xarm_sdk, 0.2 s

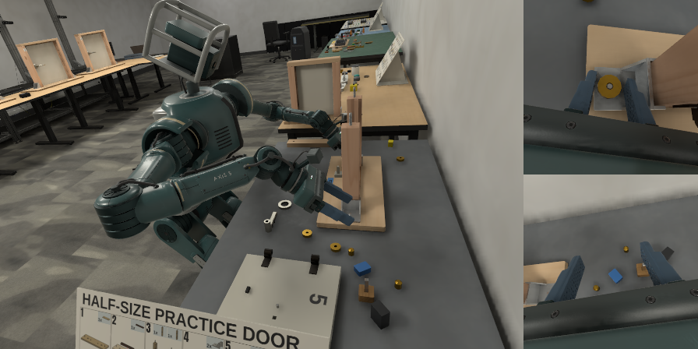R 525 -309 951, 81 7 -58, 9 -100 1, 75. L 518 296 786, 70 -13 -71, -17 -99 1, 37. Base. Camera 568 -900 1378, -32 82 -48, 95 29 -14
right.set_servo_cartesian([524.7, -308.8, 951.2, 179.1, -54.5, 6.0])
right.set_gripper_position(577)
left.set_servo_cartesian([518.2, 295.8, 786.5, 179.2, -45.0, -9.0])
left.set_gripper_position(288)
base.move(0.0, 0.0, 0.0)

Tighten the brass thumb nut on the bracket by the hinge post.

right.set_servo_cartesian([524.8, -308.8, 951.5, 179.1, -54.5, 6.0])
left.set_servo_cartesian([518.7, 296.4, 786.6, 179.1, -44.9, 0.0])
left.set_gripper_position(172)
